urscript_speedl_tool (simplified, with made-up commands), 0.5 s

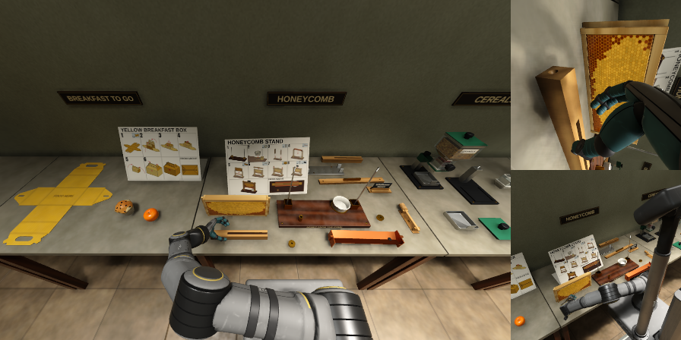R -127 732 362, 68 73 4, -1 -4 100, 52, tips 13 7 105, 20 72 105, 5 71 105. Base. Head 0 45. Camera 784, 0 71 71, 100 0 0

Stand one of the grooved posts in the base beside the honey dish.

speedl(in_tool([-0.070, 0.001, 0.004, 0.04, 0.72, 0.00]), a=5)
rq_move(90)
set_thumb([0.000, 0.000, 0.000])
set_index([0.000, 0.000, 0.000])
set_middle([0.000, 0.000, 0.000])
set_base([0.000, 0.000, 0.000])
set_head([0.00, 0.00])
